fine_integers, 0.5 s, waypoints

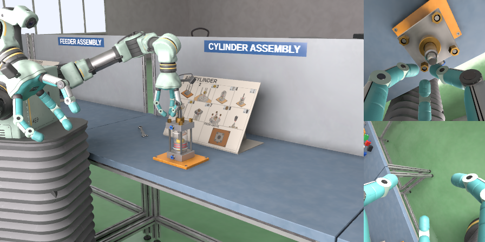R 445 -481 307, 65 -11 -75, -74 13 -66, 86, tips 0 -51 147, 45 25 147, -45 25 147. L 522 158 185, 0 0 -100, 84 -54 0, 19, tips 0 17 146, 15 -9 147, -15 -8 146. Base. Camera 860 -1203 504, -20 95 -24, 98 21 -2
44546,-48103,30675,-16569,19686,-7466,8623,0,-5078,14655,4470,2518,14700,-4457,2531,14685,52226,15763,18541,-27586,-14989,-46,1891,0,1734,14607,1496,-934,14650,-1535,-815,14620,0,0,0

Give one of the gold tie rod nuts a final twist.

44488,-48089,30714,-16580,19689,-7476,8636,0,-5133,14665,4450,2502,14698,-4518,2534,14698,52111,15828,17256,-27574,-15015,-26,1876,0,1745,14607,1517,-933,14648,-1552,-786,14620,6,-12,0
